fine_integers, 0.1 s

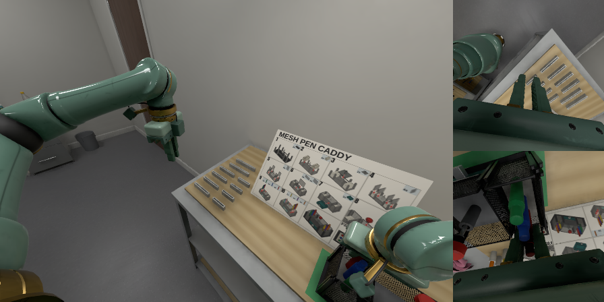R 424 -199 132, 35 -13 -93, 35 94 0, 16. L 432 333 279, 0 0 -100, 98 18 0, 13. Base. Camera 150 35 548, 76 33 -56, 39 -92 0
42444,-19941,13191,4972,27192,-963,1628,43155,33279,27859,-20045,-24145,-20,1283,0,0,0

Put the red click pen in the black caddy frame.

42387,-19982,12245,4857,27144,-873,22,43112,33270,27885,-20045,-24144,-20,1283,2,12,-2
